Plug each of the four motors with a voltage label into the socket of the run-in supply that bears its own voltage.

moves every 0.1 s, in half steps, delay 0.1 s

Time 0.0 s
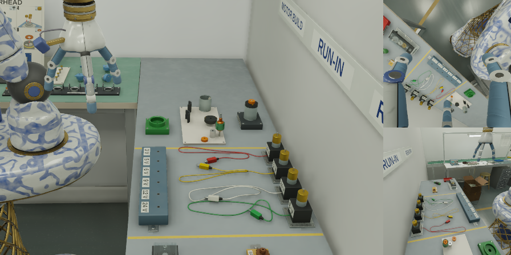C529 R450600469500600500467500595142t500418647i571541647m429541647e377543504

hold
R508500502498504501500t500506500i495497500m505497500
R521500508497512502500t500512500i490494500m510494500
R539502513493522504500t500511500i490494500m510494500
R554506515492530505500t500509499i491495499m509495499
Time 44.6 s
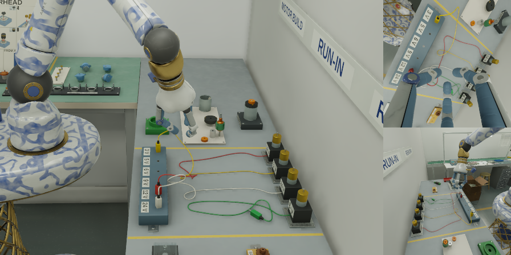C529 R500637501521593530597477506026t500479647i518511647m482511647e433544532

B499496500
B498489500
B497481500
B495474500
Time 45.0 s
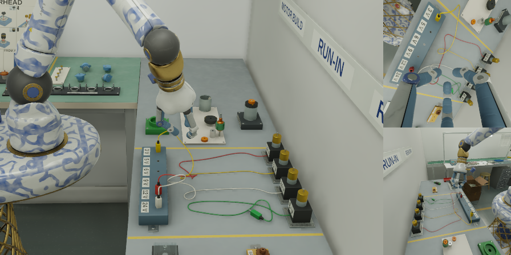C529 R500637498521593530597476506026t500479647i518511647m482511647e434544530

B494467500
R499500498 B493462500
B492457500
B492453500
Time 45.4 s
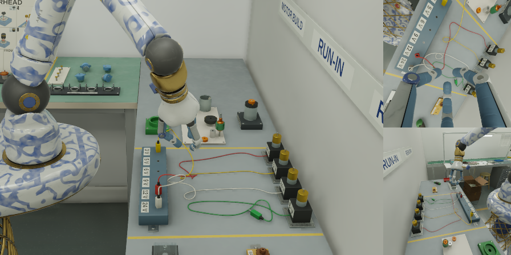C529 R503638483521593530597476506026t500479647i518511647m482511647e436544516

B491450500
B491450500
B491450500
B491451500
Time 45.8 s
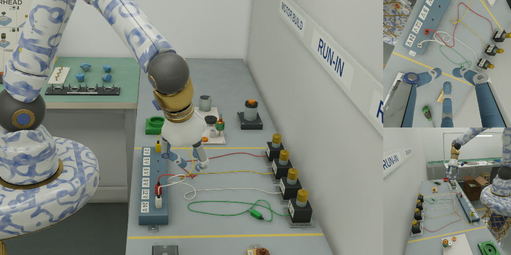C529 R506638462521593530597476506026t500479647i518511647m482511647e439544495

B492453500
B492457500
B493462500
B494469500
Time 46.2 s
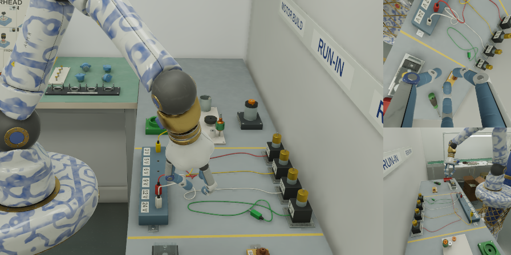C529 R509638442521593530597476506026t500479647i518511647m482511647e442544475

B496475500
B497482500
B498490500
hold
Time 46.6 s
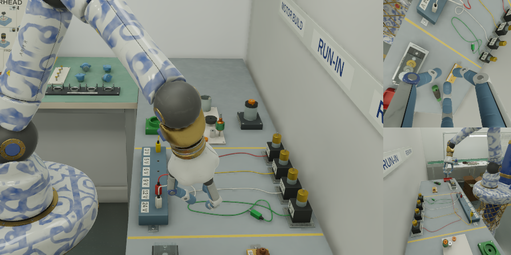C529 R510638432521593530597476506026t500479647i518511647m482511647e444544464

hold
hold
hold
R510500513500506507500
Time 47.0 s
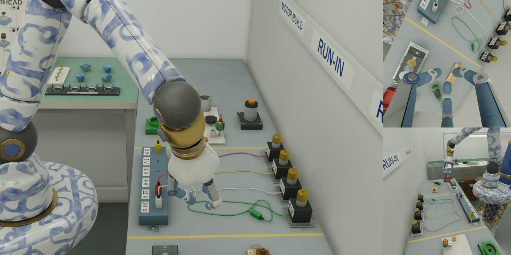C529 R510638432521593530597476506026t500479647i518511647m482511647e444544463

R524500527500512514500
R542502544499518522500
R550504554500522526500
R556508559502524529500
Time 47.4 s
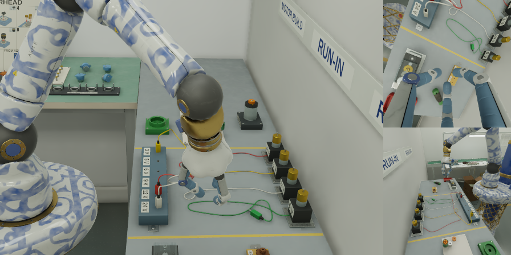C529 R516638439512595528599488497026t500479647i518511647m482511647e449547467

R556512559502526529500
R555516558502526529500e567558536
R553518559501526528500
R552524557501526528500
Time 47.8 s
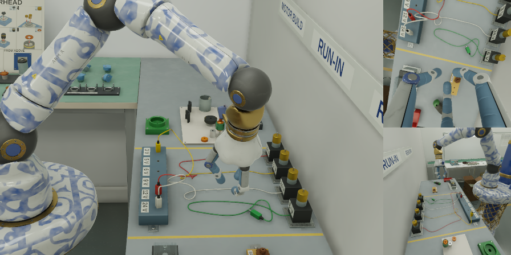C529 R528640451496596528597510478026t500479647i518511647m482511647e463557476

R550530554502526529500
R551538551502526529500
R549544547502526529500
R541550543501526528500
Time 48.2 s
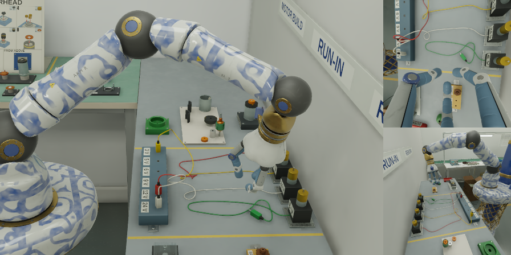C529 R539647463481593530586531460026t500479647i518511647m482511647e476572478

R538558538501526528500
R531566530501526528500
R525572522501526528500
R516566514502522522500
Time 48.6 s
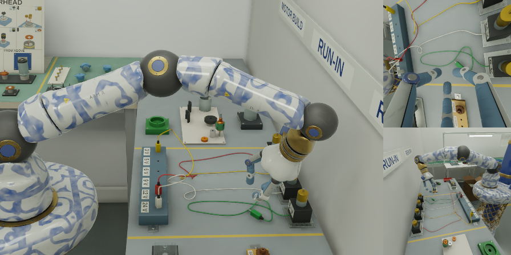C529 R545660471466588535569548445026t500479647i518511647m482511647e488590473

R509556506502514515500
R504540502
R503526501
R501514502
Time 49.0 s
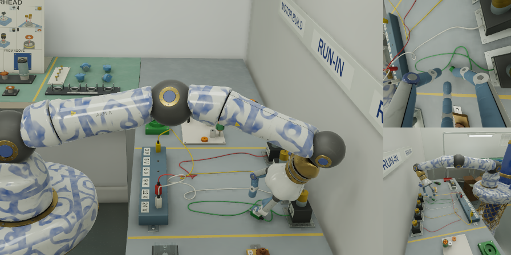C529 R547671473461584539559555440026t500479647i518511647m482511647e493604467

R502506499
R502502499500502500500
hold
hold
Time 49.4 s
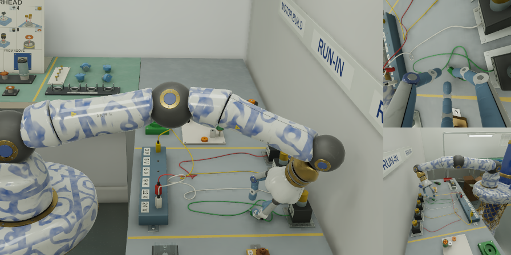C529 R547673473462584539558555440026t500479647i518511647m482511647e494605467

R496512505
R493526507499502498500e498502523
R494528506
R498520501500502500500
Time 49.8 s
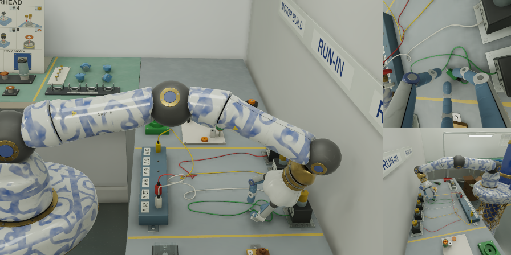C529 R546676474462584539558554439026t500479647i518511647m482511647e493605469

R495512496
R493504493
R490498492
R490498492
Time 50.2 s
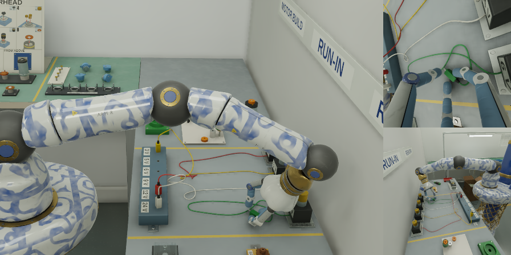C529 R545678473463584540557554439026t500479647i518510647m482511647e493606470

R494496494
R501492497
R506482499
R509474499
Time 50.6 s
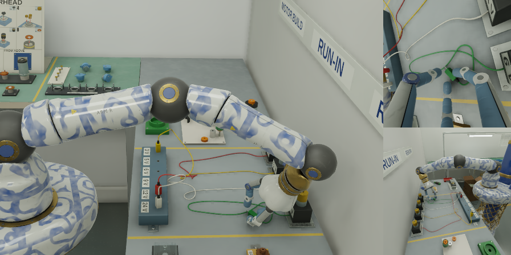C529 R545677472463584539558554439026t500479647i518511647m482511647e493604470

R507478500
R506486501
R504494500
R502496499
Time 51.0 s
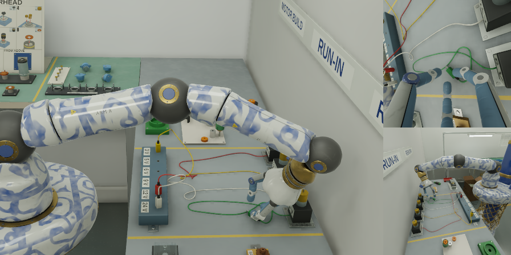C529 R546673472463584539558554439026t500479647i518510647m482511647e493603468

R500498500
hold
hold
hold
R498512501500510500500
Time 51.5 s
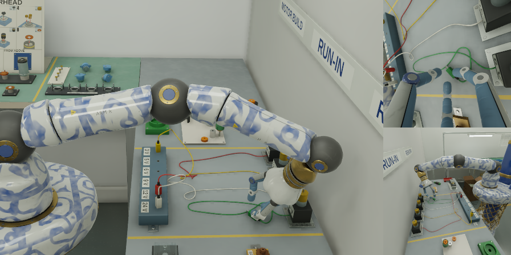C529 R546673472463584539558554439026t500479647i518511647m482511647e493603468

R498524501500520500500
R498524501
R498520501t500502500i498499500m502499500
R498516501500502500500t500504498i495497498m504497498
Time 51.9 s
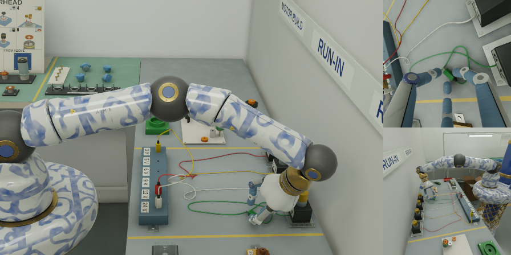C529 R546677472466584543552554434026t500479647i518510647m482511647e493603469

R500510500t500502500i498499500m501499500
hold
R500502500i501501501
R500500500t500502500i498499500m502499500
Rt500505500i496498500m504498500
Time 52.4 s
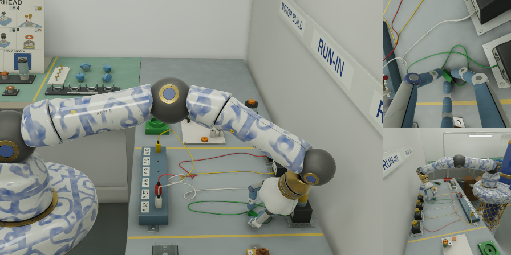C529 R546679472467584543551554434021t500481647i516509647m484510646e493604469

Rt500505500i496497500
Rt500504500i496498500m504498500
Rt500501499i497498498m503498498
Rt500504497i493497496m506496496
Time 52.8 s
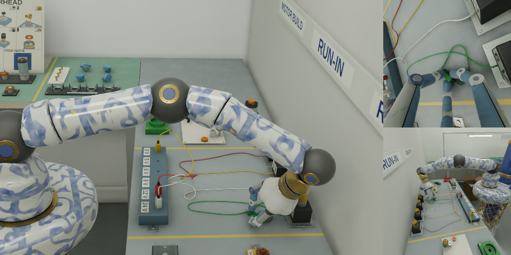C529 R546679472466584543551554434013t500487647i513507647m486508647e493604469

Rt500506496i490495494m509495494
R500494500
R500490500
Rt500502499
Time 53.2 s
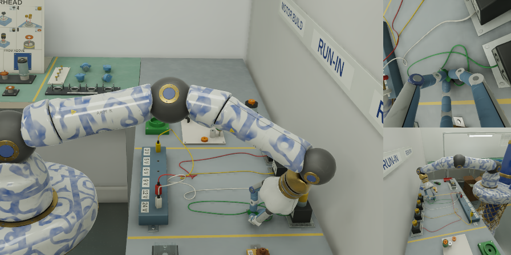C529 R546678472466584543551554434008t500490644i512505645m487505645e493603469

Re498486485
Re498480475
R501496497e497480473
R500482500e495476477
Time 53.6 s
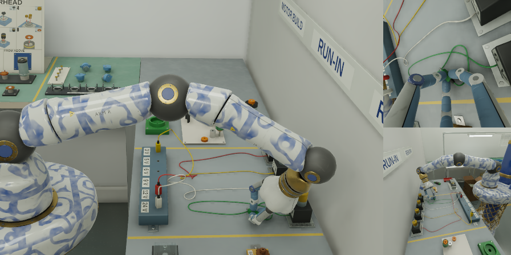C529 R546678472466584543551555434008t500490644i512505645m487505645e493601467

R498464501499500498500
R493440504493498493500
R486422508487496487500i491498495
R475408516480494479500
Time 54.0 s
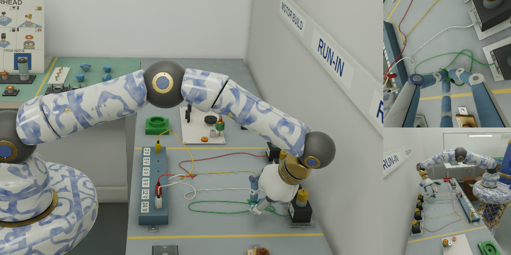C529 R545669473469586540554550432008t500490644i512505645m487505645e490593465

R464402522474494474500m509498496
R453404530471494473500i491498496
R441410534471494473500
R431420541471492473500i491499496e369402551
